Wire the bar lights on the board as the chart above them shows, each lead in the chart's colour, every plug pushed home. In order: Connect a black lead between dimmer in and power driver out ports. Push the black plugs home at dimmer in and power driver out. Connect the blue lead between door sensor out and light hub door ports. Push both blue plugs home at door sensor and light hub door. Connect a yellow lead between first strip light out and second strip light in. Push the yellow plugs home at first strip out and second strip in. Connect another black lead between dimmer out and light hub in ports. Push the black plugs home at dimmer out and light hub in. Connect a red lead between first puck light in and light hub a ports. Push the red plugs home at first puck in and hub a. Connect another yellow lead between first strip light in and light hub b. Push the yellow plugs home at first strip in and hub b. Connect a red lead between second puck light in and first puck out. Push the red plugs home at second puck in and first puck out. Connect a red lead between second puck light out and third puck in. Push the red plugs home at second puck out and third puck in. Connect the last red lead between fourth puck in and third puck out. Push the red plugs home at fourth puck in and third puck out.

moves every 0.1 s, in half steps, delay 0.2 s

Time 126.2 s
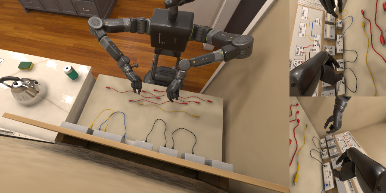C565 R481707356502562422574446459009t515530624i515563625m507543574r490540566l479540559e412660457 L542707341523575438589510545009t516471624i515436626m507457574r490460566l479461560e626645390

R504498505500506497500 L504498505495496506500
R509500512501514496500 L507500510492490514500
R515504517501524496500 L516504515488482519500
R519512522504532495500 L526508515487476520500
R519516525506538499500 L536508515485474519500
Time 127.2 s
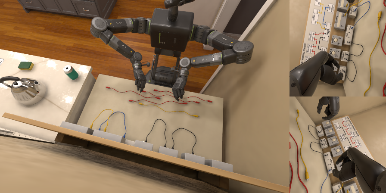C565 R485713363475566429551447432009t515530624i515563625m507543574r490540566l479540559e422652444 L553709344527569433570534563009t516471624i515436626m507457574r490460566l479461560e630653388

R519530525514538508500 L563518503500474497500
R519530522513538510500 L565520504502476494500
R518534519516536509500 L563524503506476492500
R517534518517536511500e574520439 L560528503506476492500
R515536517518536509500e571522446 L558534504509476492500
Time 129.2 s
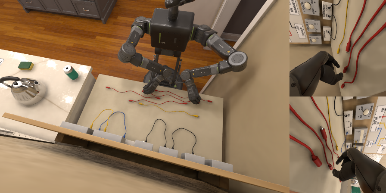C565 R493741376429569512476492403009t515530624i515563625m507543574r490540566l479540559e466668405 L591741352569569478524507597009t516471624i515436626m507457574r490460566l479461560e631668384

R497498500
R496498502 L496496502
R496498502
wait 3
R500510503503500512500 L499510502496498489500
R502524501504502521500 L498522503493494480500
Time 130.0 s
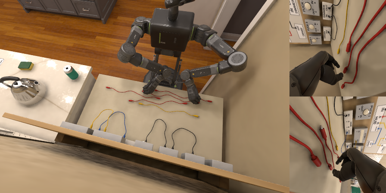C565 R492741375429569512476492403009t515530624i515563625m507543574r490540566l479540559e466668405 L591741352569569478524508597009t516471624i515436626m507457574r490460566l479461560e631668384

R502530501504502518500 L496530502496496482500e453522476
R499528502 L498526503e474516488
R498518503 L499518504e486510495
R499510504 L499510504
Lt501500501
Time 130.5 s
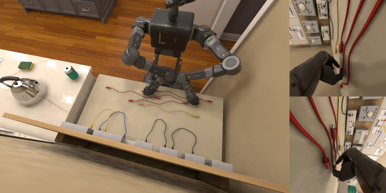C565 R492746375422561514476492403009t515530624i515563625m507543574r490540566l479540559e472673403 L591746352576561478522508597009t516471624i515436626m507457574r490460566l479461560e624672380

Rt504499501
Lt503501501
Rt504500501i500497500 Lt504499501i501504500
R498504503t504503501i501495500 Lt504495501i501506500
Rt503504501 Lt503495500i501507500
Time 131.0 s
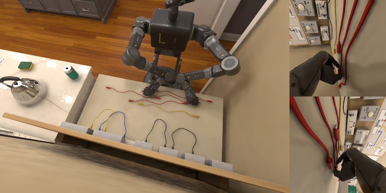C565 R492747375422561514476492403007t512531624i515563625m507543574r490540566l479540559e472674403 L590747352576561478522508597008t512469624i515436626m507457574r490460566l479461560e623672380

Rt503505500i501494500 Lt503493500i501508500
Rt503507500i501493500 Lt503492499i501509499
Rt503507499i501492499 Lt503498500
Rt503502500i501491499 Lt503494498i501509497m500500499r500499499l500500499
R498500503501498498500t503505498i501491497m500500499r500500499 L500498503500500500500m500500497r500500497l500500498
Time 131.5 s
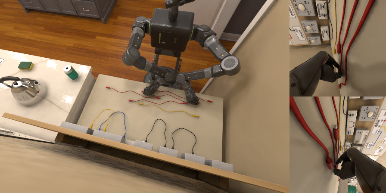C565 R493747375422561514476491403002t512535625i515561627m507543574r490540566l479540559e472674403 L590747352576561477522508597002t512465625i515441627m507457574r490460566l479461560e623672380

R498496503m500500497r500500498l500500498 L500494503500502500500l500500497
R498486503501496498500r500500497 L498484503499504502500m500500497r500500497
R499472504501492498500i501493498m500500497l500500497 L495470504499506502500
R499456502502488497500m500500497r500501498 L487454500498510503500i501506498m500500498r500499498l500499498
R498446499502486497500e480450513 L480444497499516504500
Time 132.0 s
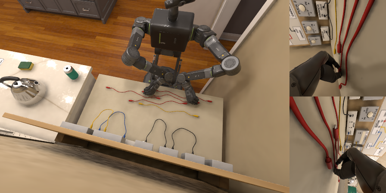C565 R492746375422561513478492403001t513534625i516558626m507543571r490540564l478540558e471673403 L590746352575561476524508597001t514466625i516443626m507457571r490460563l479461557e623672380

R498432493502482497500e475436519 L467432490499520504500
R500422487504478495500t500506499r499501499l501501499 L456422482496524505500
R498420483505474496500 L445418476495528506500
R496424479506472495500 L443422472497530508500t500494498m500500499r500499499e510454520
R496424479506470495500 L446424472497530508500
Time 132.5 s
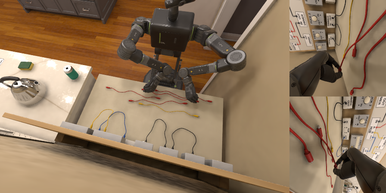C565 R492732373422563503492495400001t514534625i516558626m507544569r490541562l479540556e466660407 L584732349569563465537511592001t514466625i516442626m507457569r490459561l479460555e627662384

R496428482505470494500 L452428474495530506500
R497442490504474495500e459460537 L468442483496528505500
R498458496502480497500e471472528 L483458492496522505500
R500476500501488498500e482484517 L496476499498512503500
hold
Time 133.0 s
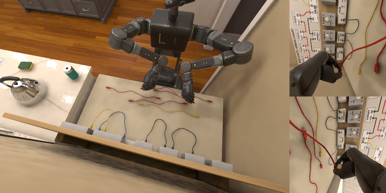C565 R492715368426566488516500401001t513534625i516558626m507544569r490542561l479541555e454647416 L571715342554565447558516580002t513466624i516443626m507456568r490458560l479460555e632653389

L499498502500502500500
hold
hold
hold
hold
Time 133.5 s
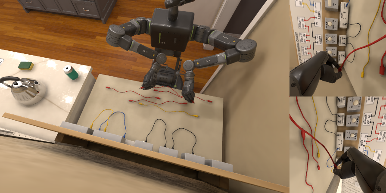C565 R492712367427567484521500402001t513534625i516558626m507544569r490542561l479541555e452645418 L571712341550566444563517576002t513466624i516443626m507456568r490458560l479460555e635653391

R499498504 L499498504
hold
hold
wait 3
L499498502 B506500500
B518499500
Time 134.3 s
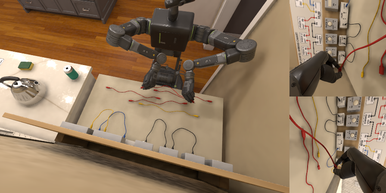C565 R492712368427567484521500402001t513534625i516558626m507544569r490542561l479541555e452645418 L571712341550566444562518576002t513466624i516443626m507456568r490458560l479460555e635653391

B532499500
B541499500
B542499500
B534499500
B520499500
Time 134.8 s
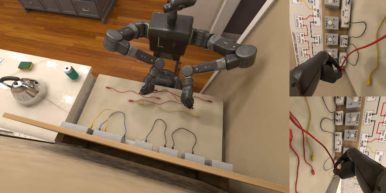C565 R488712354427567484521500402001t513534625i516558626m507544569r490542561l479541555e449645407 L567712328550566444562518576002t513466624i516443626m507456568r490458560l479460555e632653380

hold
hold
hold
hold
hold
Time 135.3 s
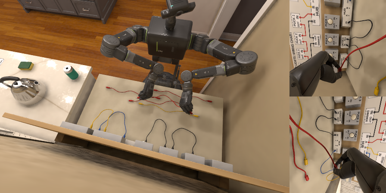C565 R487711349427567484521500402001t513534625i516558626m507544569r490542561l479541555e447645398 L565711322550566443562518576002t513466624i516443626m507456568r490458560l479460555e629652371

hold
hold
hold
hold
hold
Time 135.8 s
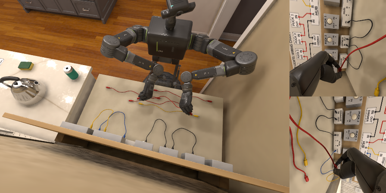C565 R486712347427567484521500402001t513534625i516558626m507544569r490542561l479541555e447645398 L565712321550566444562517576002t513466624i516443626m507456568r490458560l479460555e629653371

hold
R500492497500492497500 L484488501499508502500
R500486490500484497500 L466478502498518503500
R499484479502474497500 L442468496496526505500
R495488466507466498500 L427466490497532508500
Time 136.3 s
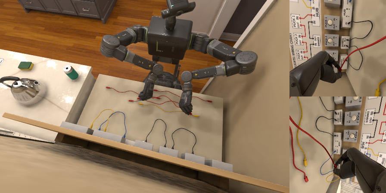C565 R487711347428567482525500403001t513534625i516558626m507544569r490542561l479541555e446645398 L563711321548566442565518574002t513466624i516443626m507456568r490458560l479460555e629653371

R492496454508464499500 L416470481496536509500e486494495
R490506444510462500500 L411476475496538509500e477496490
R489518439509462502500 L409482471494538508500e474502485
R487524435508462503500 L407488467496538509500e472510481
R486534432505464504500 L406496461496538509500
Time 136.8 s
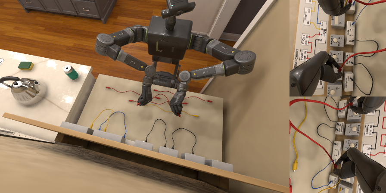C565 R486711335436569467551506414001t513534625i516558626m507544569r490542561l479541555e437647403 L543704316525566429582525552002t513466624i516443626m507456568r490458560l479460555e626651370

R487536425500464500500e488534493 L406498456496538509500
R485542423495462496500 L410506454496536509500
R487544425490464493500 L414510452494536511500
R487546428486466489500 L420514454496534509500
R491544433484468485500 L428516455494532508500
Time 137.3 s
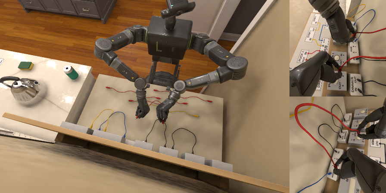C565 R483720316449569449575508435001t513534625i516558626m507543569r490542561l479541555e433655402 L519704305497564424592532524002t513466624i516443626m507456568r490458560l479460555e617655364

R492538441483470479500 L437516460495530506500
R496536446483472477500 L448520463497526508500
R496534452482474474500 L454518465497524508500
R498532456482476474500 L460520467497522508500
R499528459483478472500 L466518469496522505500
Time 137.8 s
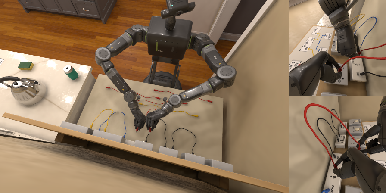C565 R482731299475567430589488456001t513534625i516557626m507543569r490542561l479541555e429671401 L501709294474561425592538499002t513466624i516443626m507456568r490458560l479460555e607666358

R501526466483480472500 L471518473496520505500
R501522473487482475500 L477514477496516505500
R500516480490486480500 L485514483498512503500
R504506485492490487500 L490508490499510502500
R506506492494494491500 L495504494499506502500
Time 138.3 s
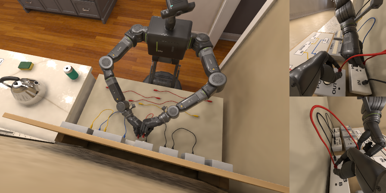C565 R483738289502560420590464475001t513534625i516557626m507543569r490542561l479541555e430688400 L493714287459558429589541482002t513466624i516443626m507456568r490458560l479460555e599677355

hold
hold
R502496501498500499500
hold
R499498502500500500500
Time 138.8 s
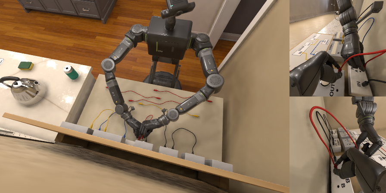C565 R483739287509557418588458480001t513534625i516557626m507543569r490542561l479541555e432692398 L491715285456557431588542479002t513466624i516443626m507456568r490458560l479460555e597680355

hold
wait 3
R504496501 L502496501
hold
hold
hold
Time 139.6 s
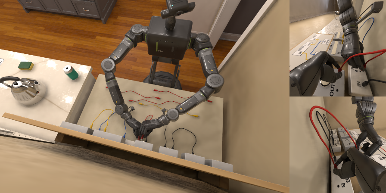C565 R483739287509557418588458480001t513534625i516557626m507543569r490542561l479541555e432692398 L491715285456557431588542479002t513466624i516443626m507456568r490458560l479460555e597680355

R498496499503504500500t501508497i501495498r500500499 L498498496504498501500
R498496496506508499500t500510497i501493498m500500499 L497496490510494500500t500491498i501508498l500500499
R499496492m500501498r500500498l500500499 L497496488m500499499r500500499l500499499
R499496492i501492498 L500496490503496500500m500499498r499500498l500499498
R497496490t502509497m500500498l500500499 L500498493
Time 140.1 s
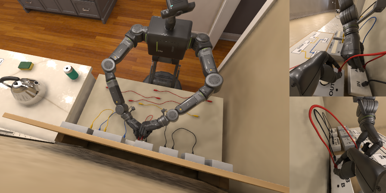C565 R483738286507559420587458476001t513535624i516558626m507544568r490542561l479541555e433692398 L491715284458560432589543483001t513466625i516443626m507456568r490458560l478460555e595679355

R498498493 L500498493
R498498493i502490497r500501499l500500499 L502498491
R495500494t501510497i502489496m500500498r500501498l500501498 L502500491t502490497i502510497m500500499r500499499
R496500495t500512497i502487496m500501498r500501498 L502498494t501488496i502511496m500500498r500499498l501499499
R498498499t500514496i502487495m500501498r500501498 L500498497t501487496i502513496m500500497l500499498
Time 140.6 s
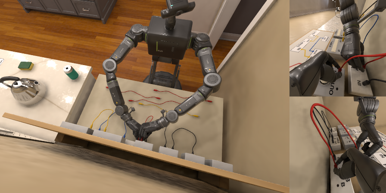C565 R483738284507559420587458476001t514536624i516558627m507544566r490542559l478541553e435691396 L491715282458560432589543484001t513466625i516443626m507455566r490459559l478459553e593678355

Rt501515495i502486495 Lt501485495i502514495r500499498
Rt501517494i502484494m500500499l500500499 L501498498t501484494i502515494
Rt501516494r500500499 Lt502483494i503516494
Lt502484495
hold
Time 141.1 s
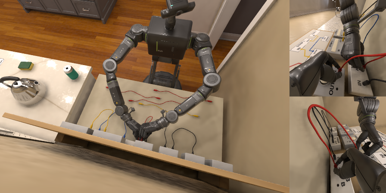C565 R483738284506559420587458476000t513536624i516557626m507545564r490543557l478542551e435691396 L491715282459561432589543484001t512465624i516444626m507455563r490457556l478458551e592678355

Li501515494
hold
hold
hold
hold
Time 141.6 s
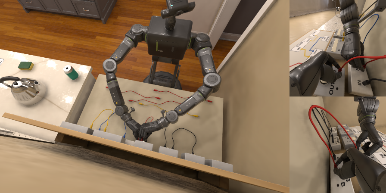C565 R483738284506559420587458476000t513536624i516557626m507545563r490543556l478541551e435691396 L491715282459560432589543484001t512465624i516444626m507455563r490457556l478458551e593678355

hold
Rt501510497i502490497 Lt502490497i502509497
Rt500502500i500498500 Lt500498500i500502500
Rt500499500i500501500 Lt500501500i500499500
Rt500499500i500501500 Lt500502500i500499500
Rt500498499i500502499 Li500498499
Rt500498500i500502500 Lt500502500i499498500
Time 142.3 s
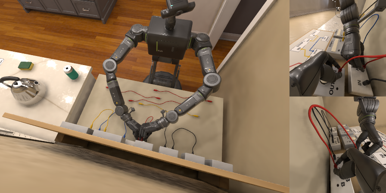C565 R483738284506559420587458476002t513534625i516559627m507545563r490543556l478541551e435691396 L491715282459560432589543484003t512467625i516442627m507455563r490457556l478458551e592678355

Rt501494500i499506499m500500502r500499502l501499502 Lt501505499i499493499m500500502r500501502l500501502
Rt501496500m500497504r500497504l500499503 Lt502504500i499494500m500503504r500503504
Rt501498500i499503499m500499507r500498506l501497504 Lt502501500i500496500m500501507r500502506l501502505
Rt501501500m500500504r500499503l501499505 Lm500500504r500501504l501501504
Rt501501500i500499500m500500502r500500502 Li500501500m500500503l500500503
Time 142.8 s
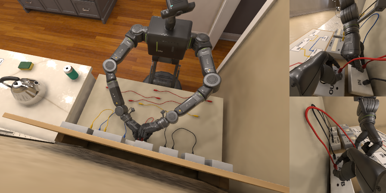C565 R482738283506559420587458476010t514529624i515564625m507544565r490541558l478541553e435691396 L491715281459560432589543484010t513471624i515437625m507456565r490459558l478459553e593678355

Rm499500502r500500502l500500503 Lm500500502r500500502l500500502
Lr500500502
Rm500500502r500500502l500500502 Lm499500502r500500502l501500502
Rm500500502r500500502 Lm499500502r500500502
R502498501501500498500m500500502r500500502 Lm500500502r500500502l501500501
R502500504507494498500m500500502r500500502 L504500505504508498500m500499502l500501501
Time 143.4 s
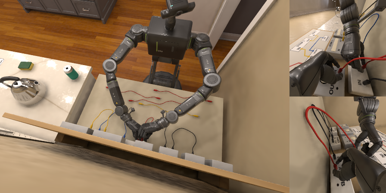C565 R482738283506559420587458476009t515530624i515564625m506543571r490540564l478539559e435691396 L491715281459560432589543484009t514471624i515436626m506457572r490460564l478460558e593678355

R504500505512486497500m500501502 L507502508510516497500
R502498504511488498500
L504500505504506498500
hold
R500496503t500501500i500499500 Lt501498500i500503500l501500500
